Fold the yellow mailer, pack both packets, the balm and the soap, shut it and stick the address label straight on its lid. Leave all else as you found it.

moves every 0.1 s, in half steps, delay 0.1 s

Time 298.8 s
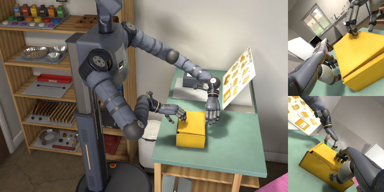C533 R539750589546589500588454493050t515514624i521579625m504579625r487580622l472580609e484705511 L582758595495596473518528594025t515473625i521433626m504434625r487433621l473430610e537701683

R498518500
R498518500
R500520500m501500500
R500520500
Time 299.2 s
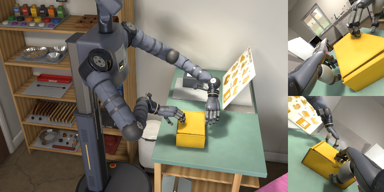C533 R538753589547589500588454493050t515514624i521579625m504579625r487580622l472581609e483706512 L582759595495596473518528594025t515473625i521433626m504434625r487433621l473430610e537701683

R500514500
Rm500500501
hold
hold
Lt500501500i500498500
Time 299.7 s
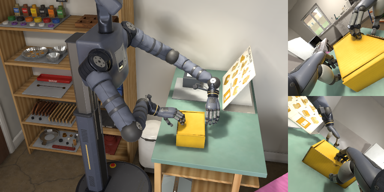C533 R538755589547588500588453493051t515514624i521579625m504580625r487580622l472581609e482707512 L582758595495596473518528594025t515473625i521433626m504434625r487433621l473430610e537701683

Lt499509501i499489502m500507496r500505498l500501499
Rm500498501 Lt499523502i497475502m501519478r501520485l503513494
Lt500532499i495470499m501520462r502526467l506526480
Lt500530497i495474496m501512460r503520452l506528463
Rm501498501 Li498485496m501504473l502518461
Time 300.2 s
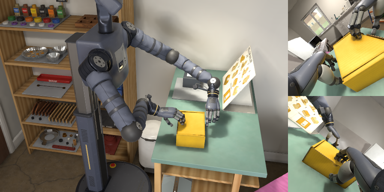C533 R538755589547588500588453493051t515514624i521579625m504580625r487580622l472581609e482707512 L582758595495596473518528594048t514494627i519409628m505452603r489453605l477445602e537701683

Lt500509498i498491497m501502487r501500480l502505474
Lm500502494l500498489
Lr500499496l500498494
Lm500500499
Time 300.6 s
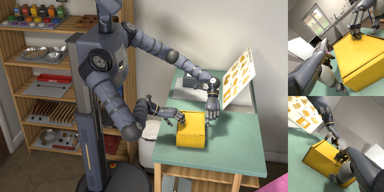C533 R538755589547588500588453493051t515514624i521579625m504580625r487580622l472581609e482707512 L582758595495596473518528594072t515513623i515395624m506456575r491460568l479462563e537701683

R502492498 L508486510500498500500t500492502i500508502
R502464496500498506500m500498501e513476487 L521458529502494502500t500488502i500512502
R507446488499494512500e517456473 L522448539504484502500t500489501i500512501
R509452474497488524500m500501499 L508460534506474504500t500489500i500505499
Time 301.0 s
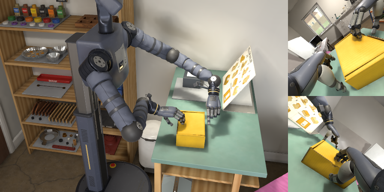C533 R538752589546589500589454493050t515514624i521579625m505578626r487580622l472581609e483706511 L584755598495596473516527595061t515506625i515404627m506456574r490459566l478461560e538699686

R510466462495482530500m500501499 L497474530508466506500t500491500i500502498
R510476460495480532500 L495480526508464506500t500490500i500506499e493472558
R512482460494482534500 L493484526508464506500t500489500i500510500
R514482461494482534500 L495484526510464506500t500490500i500511500
